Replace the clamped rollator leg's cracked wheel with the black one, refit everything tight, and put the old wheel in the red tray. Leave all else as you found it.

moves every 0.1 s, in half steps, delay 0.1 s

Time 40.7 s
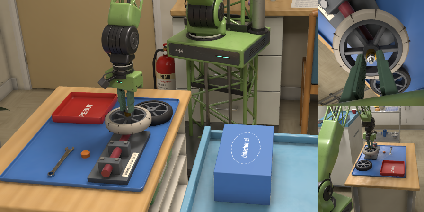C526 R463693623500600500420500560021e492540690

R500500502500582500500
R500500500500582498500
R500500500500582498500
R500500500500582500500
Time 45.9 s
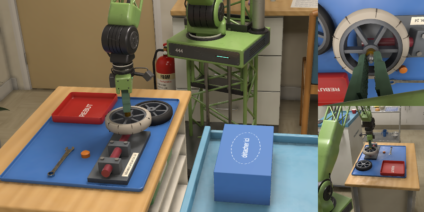C526 R463693623500600500510500400012e492539690

R500500500500418500500
R500500500500418500500
R500500500500418500500
R500500500500434500500
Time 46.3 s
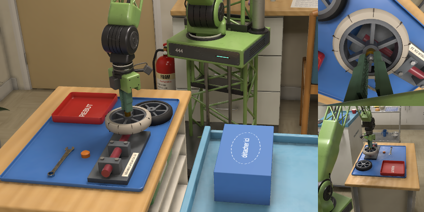C526 R463693623500600500566500425012e492539690

R500500500500466500500
hold
hold
R500500500500500500508
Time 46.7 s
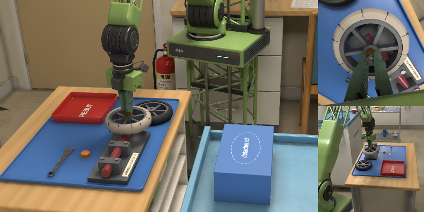C526 R463693623500600500581500442012e492539690

hold
hold
hold
R500500500500504500500
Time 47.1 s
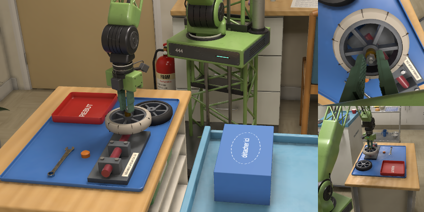C526 R463693623500600500581500442021e492539690

R500500500500532500500
R500500500500564500500
R500500500500580500500
R500500500500582500500
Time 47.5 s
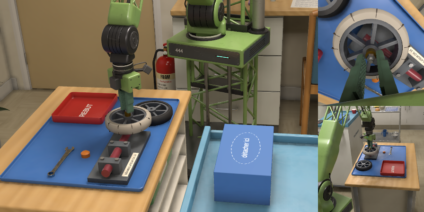C526 R463693623500600500559500419021e492539690

R500500500500582500500
R500500500500582500500
R500500500500582500500
R500500500500582500500
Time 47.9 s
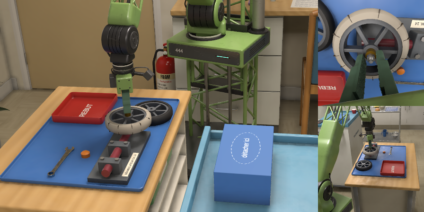C526 R463693623500600500501500400021e492539690

R500500500500582500500
R500500500500582500500
R500500500500582500500
R500500500500582500500
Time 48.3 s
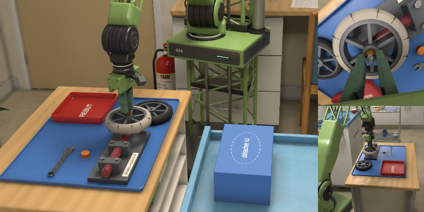C526 R463693623500600500442500418021e492539690

R500500500500582500500
R500500500500582500500
R500500500500582500500
R500500500500582500500
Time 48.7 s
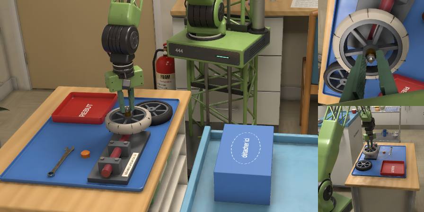C526 R463693623500600500406500467021e492539690

R500500500500582500500
R500500500500582500500
R500500500500584500500
R500500500500584500500
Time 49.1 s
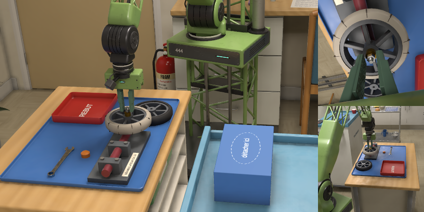C526 R463693623500600500404500529021e492539690

R500500500500582500500
R500500500500582500500
R500500500500582500500
R500500500500582500500
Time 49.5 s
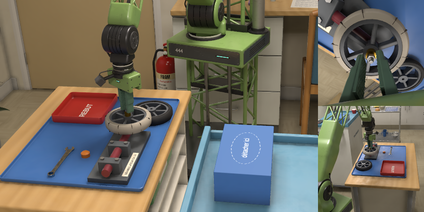C526 R463693623500600500439500579021e492539690

R500500500498582500500
R500500500498582500500
R500500500500582500500
R500500500500582500500
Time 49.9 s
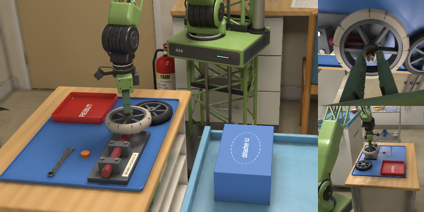C526 R463693623500600500497500600021e492539690

R500500500500582500500
R500500500500582500500
R500502500500582500500
R500500500500582500500
